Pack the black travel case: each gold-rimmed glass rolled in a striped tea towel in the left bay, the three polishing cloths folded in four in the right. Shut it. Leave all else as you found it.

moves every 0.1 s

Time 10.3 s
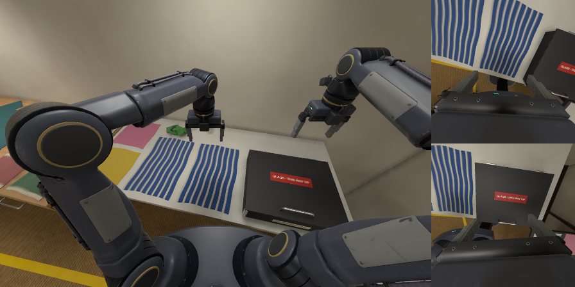C549 R583593340500600500600500499110e584541261 L491609350500600500600500499110e446539287 E500549

hold
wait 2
R499503496500498500500
R499507493501495499492
R500513488501490499500
R500518483501487499486
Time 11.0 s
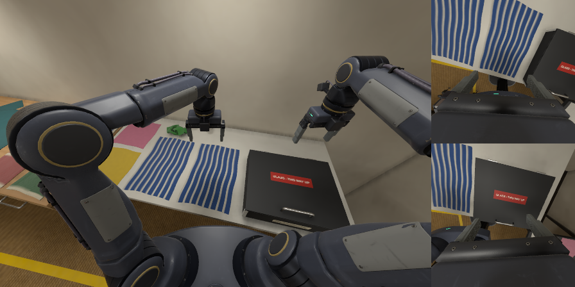C549 R583597337501600501600499507103e582539258 L491609350500600500600500499110e446539287 E500549

R500523480501485498500
R500524480502484498493
R500524479502483498500
R501524479502483498494
R500524480501483498500
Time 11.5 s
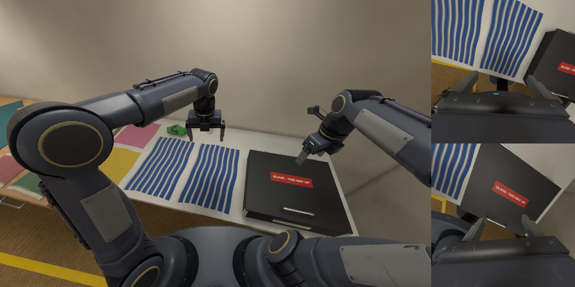C549 R584611326504600504592495539083e573536248 L491609350500600500600500499110e446539287 E500549

R500524480501483498493
R500524480502483498500
R500524479502483498494
R500524479502484498500
R500525479501484498493
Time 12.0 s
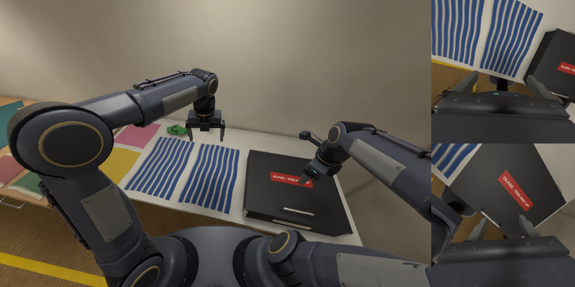C549 R584625316505600509576491565064e566535241 L491609350500600500600500499110e446539287 E500549

R500524479501483498500
R501524479501483498494
R500524480502483498500
R500525480502483498494
R500524479501483498500
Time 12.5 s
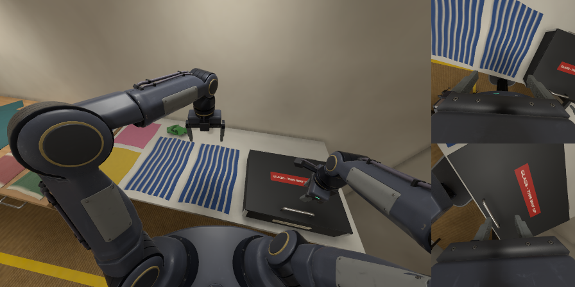C549 R585638305505599513551486585051e562535237 L491609350500600500600500499110e446539287 E500549

R500524479501484498493
R500524480502484498500
R500525481502484498496
R500525484501486498500
R501525488501490499500
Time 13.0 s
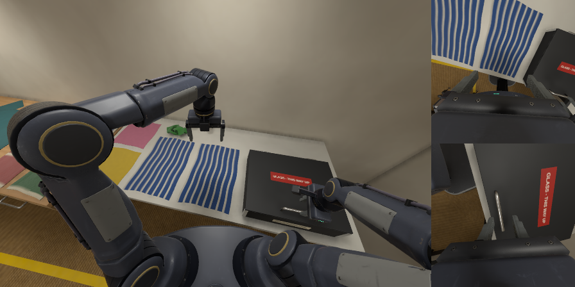C549 R585652297504599517526483595040e564536237 L491609350500600500600500499110e446539287 E500549

R501525494500494499500
R501526499500497499500
R500525502
R500522503
R500516502
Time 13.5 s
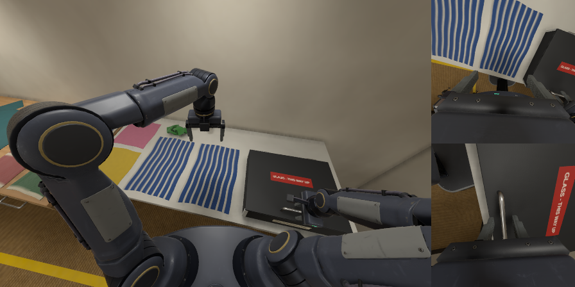C549 R585665297504599517521483596040e576537251 L491609350500600500600500499110e446539287 E500549

R499510501
R499504500
hold
hold
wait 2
R499499498
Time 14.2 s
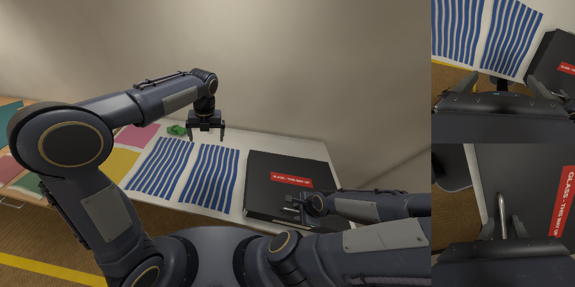C549 R585667297504598517522483596040e579538254 L491609350500600500600500499110e446539287 E500549

hold
hold
hold
R500499499500500500494
hold
hold
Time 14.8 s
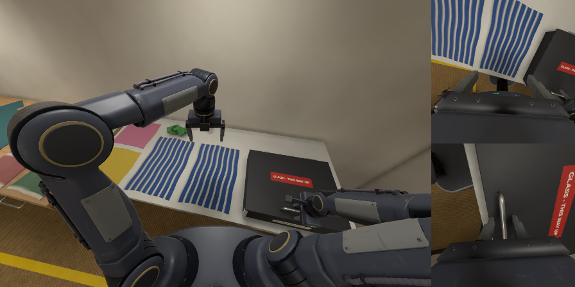C549 R586667297504598517521483596034e579538254 L491609350500600500600500499110e446539287 E500549

hold
R499499499500500500494
hold
R499500499500500500494
hold
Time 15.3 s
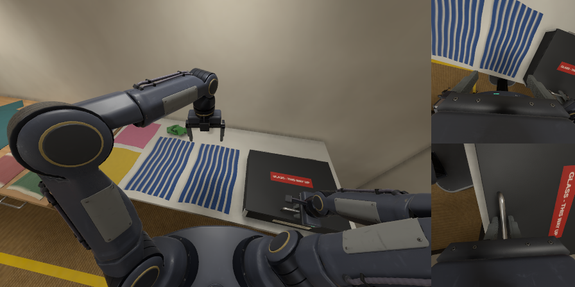C549 R585667297504599517522483596022e579538254 L491609350500600500600500499110e446539287 E500549

R499499499501500500494
hold
R500499499500500500494
hold
R499500497500500500497
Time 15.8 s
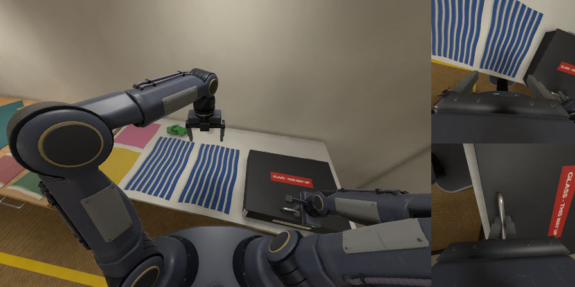C549 R586667297504598517522482596010e579538254 L491609350500600500600500499110e446539287 E500549

hold
R499500497500500500497
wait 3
R499493498499500500500
R500486499
R500480500
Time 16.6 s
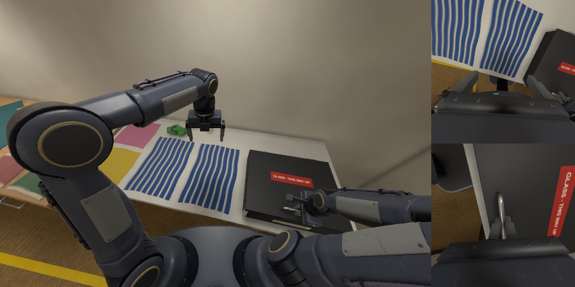C549 R585665297504598517522483596010e576537251 L491609350500600500600500499110e446539287 E500549

R500477502
R501474503499500500500
R501472504e480497481
R501470506e480498481
R502469508500499500500
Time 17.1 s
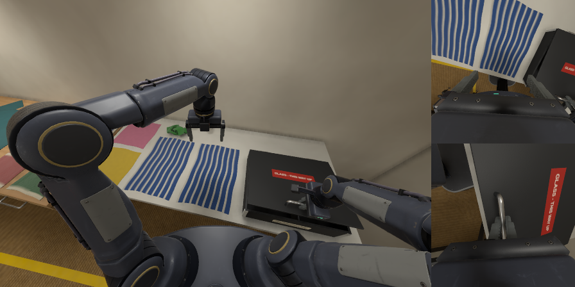C549 R586653300503599515522484596010e567535241 L491609350500600500600500499110e446539287 E500549

R502467510
R502467512
R503466514500500500500
R503467516
R504469518500499500500
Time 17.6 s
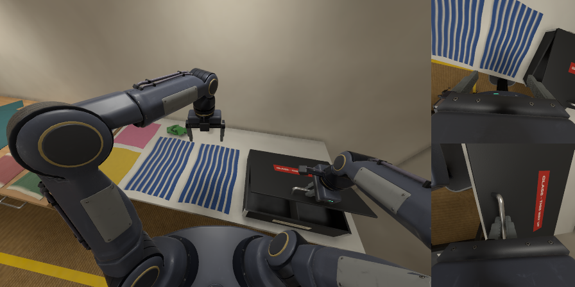C549 R587636306503599514522486596010e563536236 L491609350500600500600500499110e446539287 E500549

R504469519500499499500
R505471520500500498500
R505472522500500496500
R505474522499500495500
R505477522499500496500
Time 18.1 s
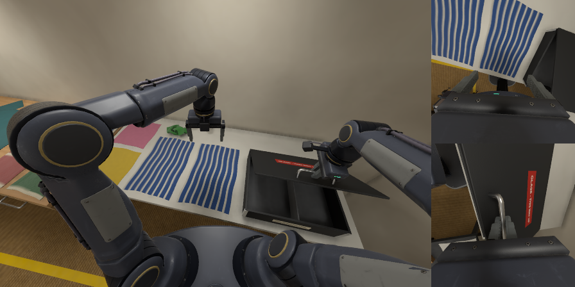C549 R590620318507599511522488597010e568536240 L491609350500600500600500499110e446539287 E500549

R505479521500500496500
R505481521500500496500
R505484519500500497500
R504486518500500497500
R504488516
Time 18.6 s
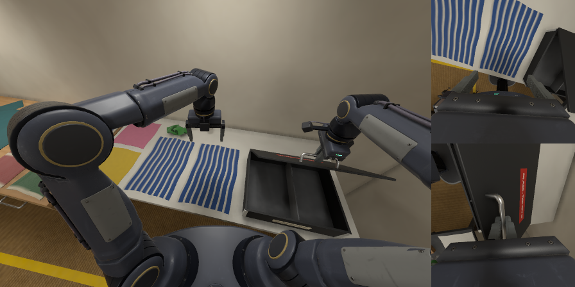C549 R593611328512599509522489597010e574537247 L491609350500600500600500499110e446539287 E500549

R503491514500500498500
R502495509
hold
hold
hold
R501497504501499499500
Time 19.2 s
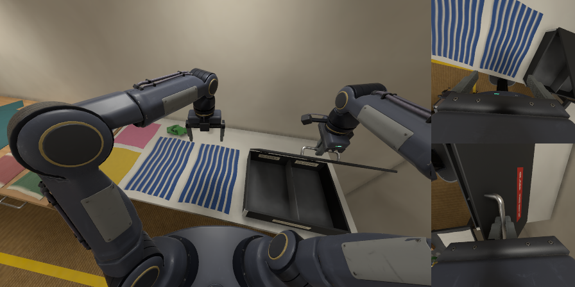C549 R594607332515599508522489597010e576537251 L491609350500600500600500499110e446539287 E500549

R502492508500499498500
R503490513500500497500
R503489515500500497500
R504488517500500497500
R504488519499500497500
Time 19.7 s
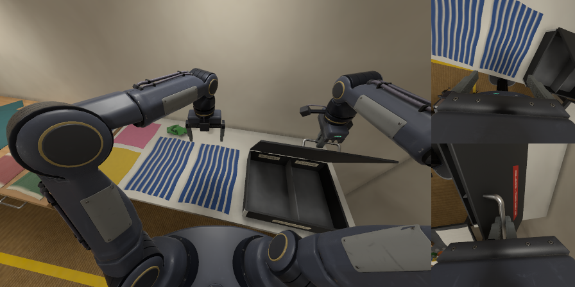C549 R596603339519598507522489597010e581539257 L491609350500600500600500499110e446539287 E500549

R505488521499500497500
R505488523500500497500
R506488525500500496500
R506489526499500496500e512512531
R506489528499500496500e511514534
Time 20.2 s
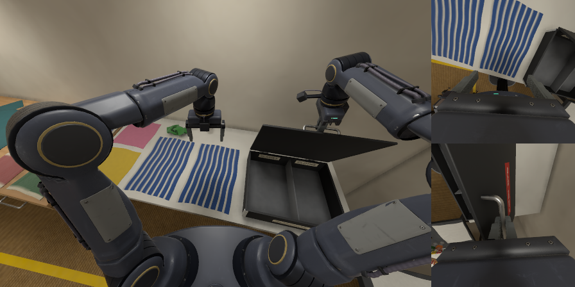C549 R598598351524597504522490597010e587543272 L491609350500600500600500499110e446539287 E500549

R506490528499499496500
R506492528500499496500
R506493528500500496500
R507494529499500496500
R507495529499499496500
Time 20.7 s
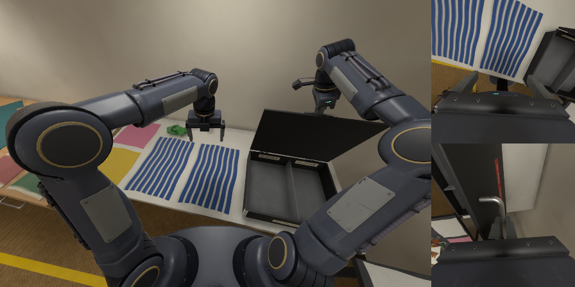C549 R603594368531595500522492597010e588551290 L491609350500600500600500499110e446539286 E500549

R506496527500499496500
R506497526500500496500
R505498523500500497500
R505498522500499497500
R505499520500499497500
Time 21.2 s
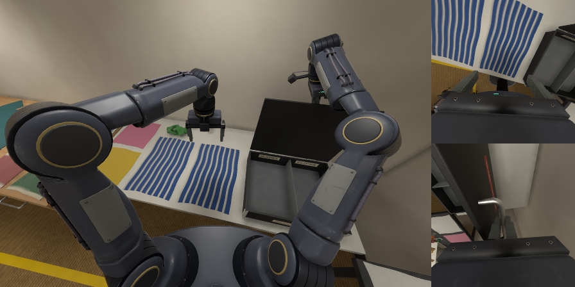C549 R606594382536593498522493597010e582561307 L491609350500600500600500499110e446539286 E500549

R504499519
R503499516500499499500
R503499513
R501498506
R500495501
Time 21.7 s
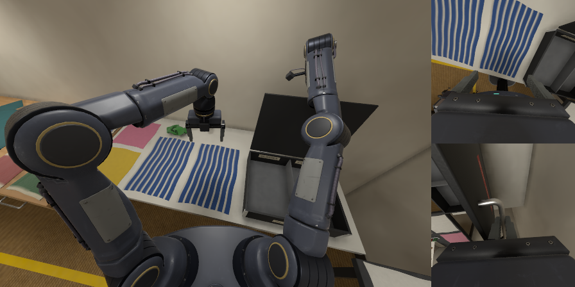C549 R608595390537593498522494597010e574571320 L491609350500600500600500499110e446539286 E500549

R499495498
hold
hold
R499497498501499499513
hold
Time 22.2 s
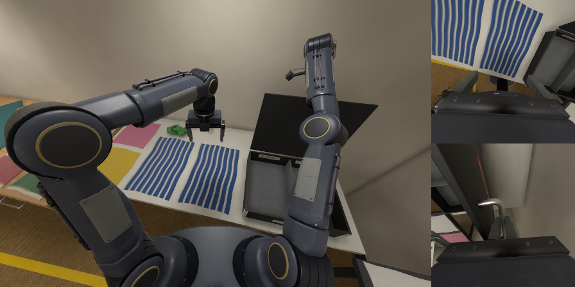C549 R608595390538593498522493597010e573572320 L491609350500600500600500499110e445539286 E500549

hold
hold
hold
R498500498
hold
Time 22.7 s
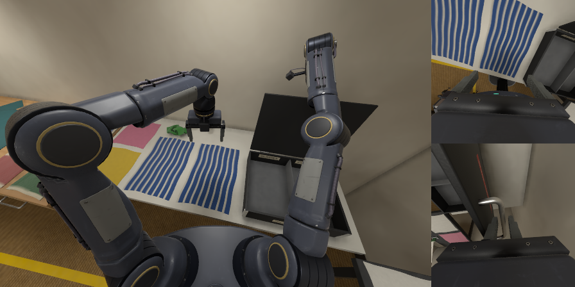C549 R608594390538592499522493597023e574571320 L491609350500600500600500499110e446539286 E500549

hold
hold
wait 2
R498500497
hold
hold
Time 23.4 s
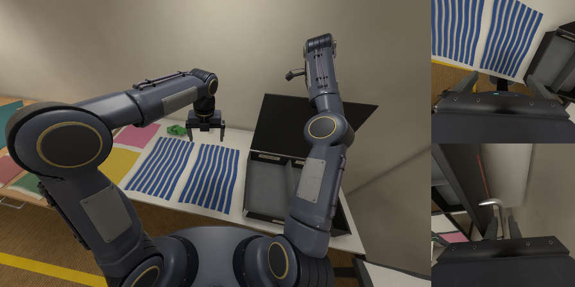C549 R608595390538592498521493597023e574570319 L491609350500600500600500499110e446539286 E500549

hold
R499496499501500500500 L497501501501500500500
R498492500502500500500 L496502503503500500500
R497487500504500499500 L493505505506500500500
R496483500506500498500 L490507508508500500500
R497479499508500498500 L488508510510500500500
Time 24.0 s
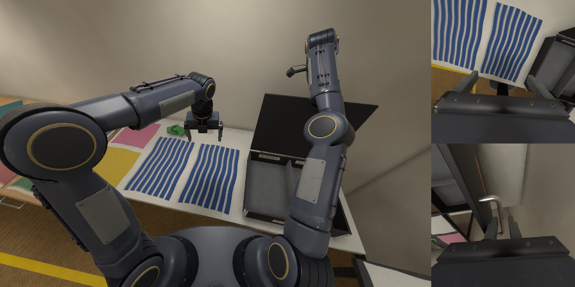C549 R607590391539592503521487597023e574568318 L488612352500600507600500499110e444539285 E500549

R496478500510500498500 L487508511511500500500
R496475499513500498500 L488509512511500500500
R495473496515500497500 L488509512511500500497
R492473488516500498500e519471456 L487509511511500500500
R488477480516499499500e519471448 L487508511511500499496
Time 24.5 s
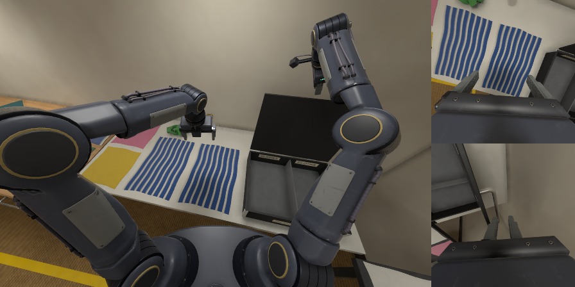C549 R605579390543587522520467592023e580555302 L483617359500597524600501499108e440537281 E500549

R483483471514498501500 L488508512511500499500
R478491466510497503500 L487509512511500500500
R474501461505497505500 L487509513511500500500
R471509459501497506500 L487508512511500500500
R471513460499496507500 L487508511511500500500
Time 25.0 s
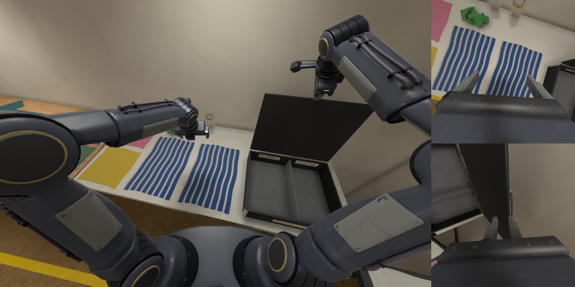C549 R593575372538584540519451585023e583542273 L475622367500589545600500499106e438537279 E500549

R470516461497496508503 L488508511511500500497
R469522465495495507500 L488508512511500500500
R468528471492495506506 L488508512511500500500
R467533474490495506500 L487509512511499500500
R467534475490495506508 L487508511511500500500
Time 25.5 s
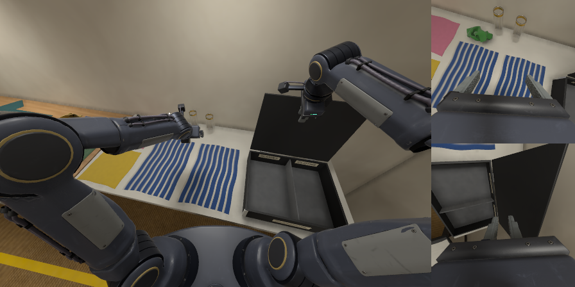C549 R577588355524591533517462591023e580539259 L469627374500579562600500500103e440537279 E500549

R467535474490494506500 L488507511511500500500
R468533475491494505511 L488507511511500500500
R476525481493496504500 L491504510509500500500e534500502
R483518486494497503500 L494503505506500500500e527501502
R486514489495498503500 L494505502e508502505
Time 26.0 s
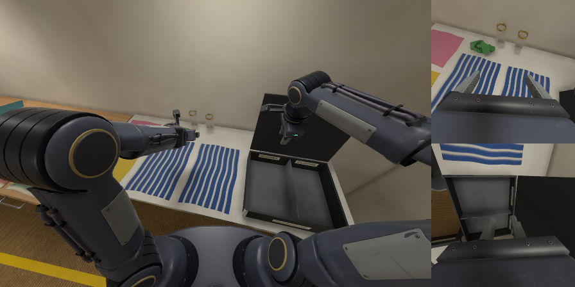C549 R563603345514597521511477597034e580538259 L464630379501568574600500499103e454537280 E500549

R486513489496498503500 L494507501503500500500e484503510
R485514488496497502500 L493503504505500500497e467504513
R478521484494496503503 L491501508508500500500e463507516
R471529478492495505505 L489503510510500500500
R468534475491495506500 L489505511511500500500
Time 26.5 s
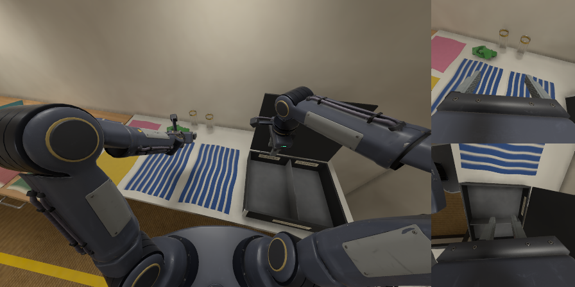C549 R553614337507599512507487599034e581539261 L460633383500560580600500499100e440540287 E500549

R469533475491495505506 L491505510510500500500
R475525480492496504500 L494504506507500500500e485509514
R482518485494497503500 L496502503504500500500e487507509
R490510491 L497501501502500500500e492504505
Le498502502
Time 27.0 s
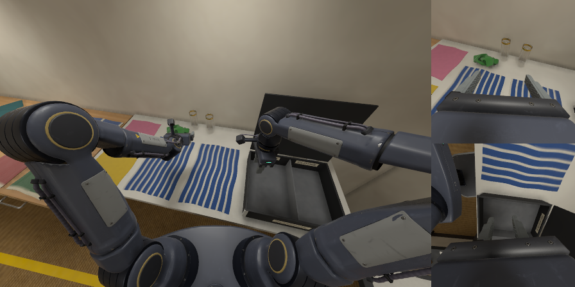C549 R541626328501600500501500600040e582540267 L457635386500550586600500500100e433544293 E500549

R500499499500500501500
hold
hold
L500499499
hold
R501500500
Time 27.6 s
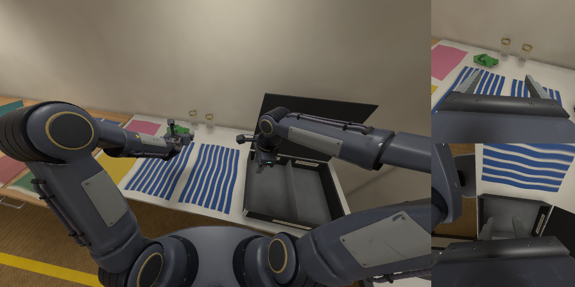C549 R541626329500600500501500600040e582540267 L457635386500550586600500500100e433544293 E500549

hold
R501499500
hold
hold
hold
B501504496
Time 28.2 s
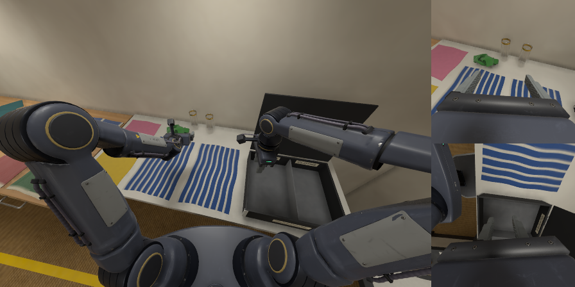C549 R542626329500600500501500600040e582540267 L457635386500550586600500500100e433544293 E500549

B502516484
B504532468
R495499499 B506544456
B508552448
B508549450
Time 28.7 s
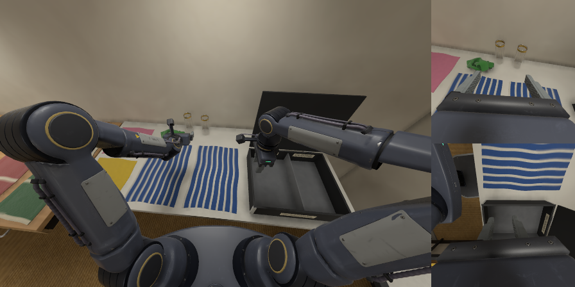C549 R541626329500600500501500600040e584540269 L457635386500550586600500500100e435544292 E500549

B507543456
B504529470
L503498498 B501514486
hold
hold
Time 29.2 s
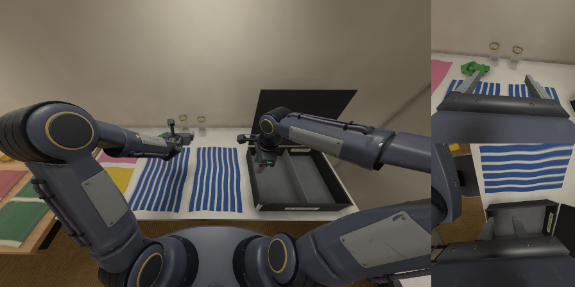C549 R542626329500600500501500600040e582540267 L457635386500550586600500499100e433544293 E500549

hold
hold
hold
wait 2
R500500499 L500500499
R500504499e500505501 L500504499e500505501
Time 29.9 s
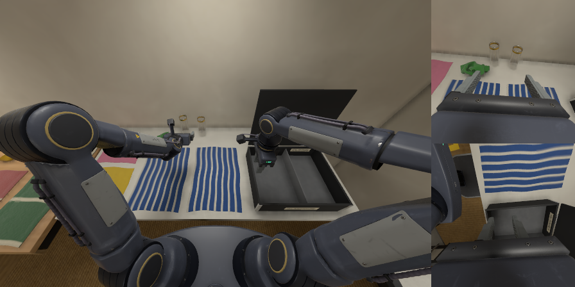C549 R541626329500600500501500600040e582540267 L457635386500550586600500500100e433544293 E500549

R500511499e500512501 L500511499e500512500
R500519499e500519501 L500519499e500519501
R500525499e501522503 L500524499e500523504
R500526499e501522503 L500525499e500524504
R500523499e500522502 L500523499e500522502
